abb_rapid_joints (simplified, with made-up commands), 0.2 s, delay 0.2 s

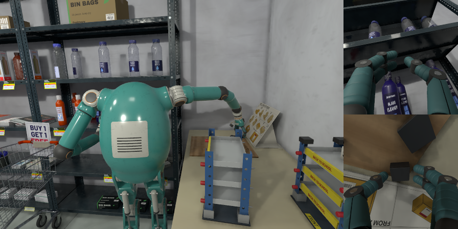R joints 66 84 -106 47 124 -44 -48, 392 -760 29, 11 -24 -96, 94 33 3, 48, tips 0 -33 145, 12 32 147, -12 32 147. L joints -19 29 -9 128 17 54 71, 286 248 320, 50 -25 83, -5 -96 -27, 13, tips 0 15 145, 12 -15 146, -12 -15 146. Torso joints 479. Base. Camera -1091 -222 539, 98 2 -21, 1 -100 -3
T_ROB_R: MoveAbsJ [66.1,83.6,-106.5,46.9,124.1,-43.7,-48.4], v10, fine, tool0;
T_ROB_R: g_MoveTo 47.8;
T_ROB_R: Set_thumb [0.0,-33.1,145.3];
T_ROB_R: Set_index [11.5,31.7,146.6];
T_ROB_R: Set_middle [-11.5,31.8,146.9];
T_ROB_L: MoveAbsJ [-19.2,29.5,-9.2,127.8,17.1,53.7,71.5], v10, fine, tool0;
T_ROB_L: g_MoveTo 12.8;
T_ROB_L: Set_thumb [0.0,15.3,145.2];
T_ROB_L: Set_index [11.5,-14.6,146.3];
T_ROB_L: Set_middle [-11.5,-14.7,146.4];
Set_torso [478.6];
Set_base [0.0,0.0,0.0];

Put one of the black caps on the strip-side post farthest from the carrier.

T_ROB_R: MoveAbsJ [65.4,83.1,-106.2,46.4,124.4,-43.4,-48.7], v20, fine, tool0;
T_ROB_R: g_MoveTo 43.4;
T_ROB_R: Set_thumb [0.0,-29.1,145.3];
T_ROB_R: Set_index [11.5,27.5,146.3];
T_ROB_R: Set_middle [-11.5,26.8,146.9];
T_ROB_L: MoveAbsJ [-19.2,29.5,-9.3,127.8,17.1,53.7,71.5], v10, fine, tool0;
T_ROB_L: Set_thumb [0.0,14.5,145.2];
T_ROB_L: Set_index [11.5,-14.7,146.2];
Set_base [-0.1,0.0,0.0];
